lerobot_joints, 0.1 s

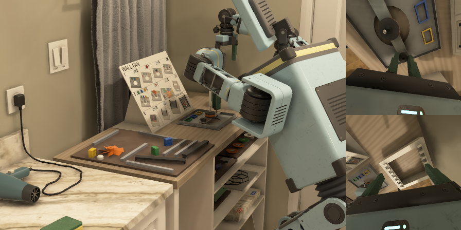R joints 148 26 -102 43 -74 105 -163, 659 -314 214, 0 0 -100, 0 -100 0, 110. L joints 137 -7 -101 64 108 -84 139, 535 -95 51, -1 0 -100, 94 -35 -1, 23. Torso joints 302. Base. Camera -960 1743 706, 66 -69 -28, -72 -69 0
{"right_j1.pos": 147.8, "right_j2.pos": 26.2, "right_j3.pos": -102.1, "right_j4.pos": 43.3, "right_j5.pos": -74.2, "right_j6.pos": 104.8, "right_j7.pos": -163.1, "right_grip.pos": 100, "left_j1.pos": 136.6, "left_j2.pos": -7.0, "left_j3.pos": -101.3, "left_j4.pos": 64.5, "left_j5.pos": 107.6, "left_j6.pos": -84.1, "left_j7.pos": 138.9, "left_grip.pos": 21, "t1.pos": 302.4, "forward.pos": 0.0, "left.pos": 0.0, "turn_left.pos": 0.0}

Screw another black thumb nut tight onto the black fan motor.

{"right_j1.pos": 147.8, "right_j2.pos": 26.1, "right_j3.pos": -102.1, "right_j4.pos": 43.3, "right_j5.pos": -74.2, "right_j6.pos": 104.8, "right_j7.pos": -163.1, "right_grip.pos": 100, "left_j1.pos": 136.2, "left_j2.pos": -7.0, "left_j3.pos": -101.5, "left_j4.pos": 64.5, "left_j5.pos": 107.3, "left_j6.pos": -83.8, "left_j7.pos": 138.9, "left_grip.pos": 0, "t1.pos": 302.4, "forward.pos": 0.0, "left.pos": 0.0, "turn_left.pos": 0.0}
